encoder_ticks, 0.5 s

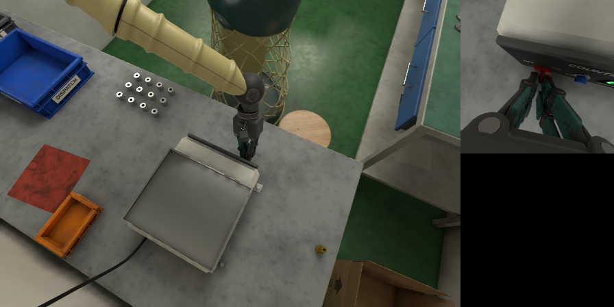R joints 125 50 33 127 60 54 131, 672 -287 42, 43 -10 -90, -68 -69 -25, 9. Torso joints 596. Camera 936 -433 732, -38 12 -92, 31 95 0
3476,2615,2429,3492,2734,2662,3544,9,596

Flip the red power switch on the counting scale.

3409,2780,2472,3544,2447,2560,3689,0,596
